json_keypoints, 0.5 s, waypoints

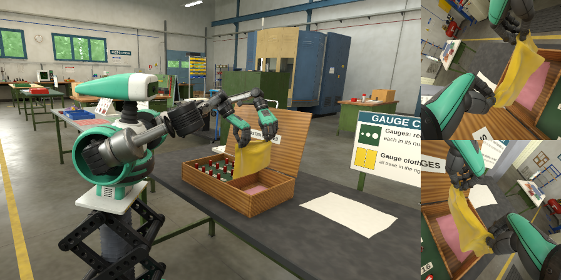R 496 136 274, 0 1 -100, 97 -25 0, 0, tips 17 46 122, 22 58 126, 4 54 125, -12 49 122, -27 52 109. L 617 263 276, 15 14 -98, -33 94 9, 0, tips 16 -46 122, 18 -58 126, 3 -53 125, -13 -48 121, -27 -50 110. Base. Camera 467 -982 573, -9 96 -25, 99 10 3
{"right": {"points": [496.3, 134.8, 393.9, 486.8, 138.1, 273.9, 506.2, 133.0, 273.9], "thumb": [16.7, 45.7, 121.6], "index": [21.7, 58.1, 125.8], "middle": [4.4, 53.6, 124.9], "ring": [-12.4, 49.3, 121.6], "little": [-27.2, 51.5, 108.9]}, "left": {"points": [599.9, 246.4, 393.9, 614.2, 272.9, 277.3, 620.7, 254.1, 275.5], "thumb": [16.1, -46.1, 121.9], "index": [17.6, -58.3, 126.5], "middle": [3.5, -53.3, 125.1], "ring": [-12.9, -48.1, 121.3], "little": [-27.3, -49.6, 109.5]}, "base": [0.0, 0.0, 0.000]}

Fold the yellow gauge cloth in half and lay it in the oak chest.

{"right": {"points": [495.7, 135.1, 393.1, 486.3, 138.2, 273.1, 505.7, 133.1, 273.1], "thumb": [18.4, 64.0, 112.4], "index": [20.2, 41.2, 119.0], "middle": [4.3, 47.4, 121.6], "ring": [-12.4, 49.2, 121.7], "little": [-27.1, 51.5, 108.9]}, "left": {"points": [599.8, 247.4, 393.0, 614.2, 274.1, 276.5, 620.7, 255.2, 274.7], "thumb": [19.0, -66.1, 112.0], "index": [20.0, -38.9, 118.8], "middle": [4.2, -46.4, 121.3], "ring": [-12.8, -48.4, 121.3], "little": [-27.1, -50.0, 109.5]}, "base": [-0.2, 0.1, 0.000]}
